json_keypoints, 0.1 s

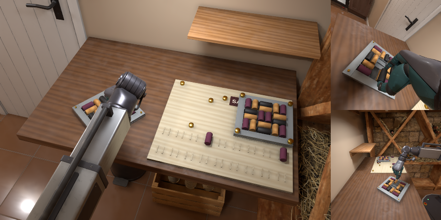R 725 -116 935, 0 0 -100, 81 58 1, 19, tips 15 18 122, 15 73 123, 7 33 70, -8 28 64, -17 31 56. Base. Camera 42 -300 1725, 66 1 -75, 1 -100 0
{"arm": {"points": [724.4, -116.5, 1054.7, 708.9, -127.5, 934.6, 741.0, -104.6, 934.9], "thumb": [15.0, 18.1, 121.7], "index": [15.0, 72.5, 123.2], "middle": [7.0, 32.6, 69.9], "ring": [-7.5, 28.5, 64.2], "little": [-16.7, 31.0, 56.4]}, "base": [0.0, 0.0, 0.000]}

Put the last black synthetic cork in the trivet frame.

{"arm": {"points": [730.7, -95.3, 1043.9, 721.1, -102.5, 923.9, 740.3, -87.2, 924.0], "thumb": [16.0, 30.1, 119.6], "index": [16.1, 60.5, 121.8], "middle": [6.9, 32.4, 70.4], "ring": [-8.2, 28.4, 63.7], "little": [-16.3, 30.8, 57.2]}}
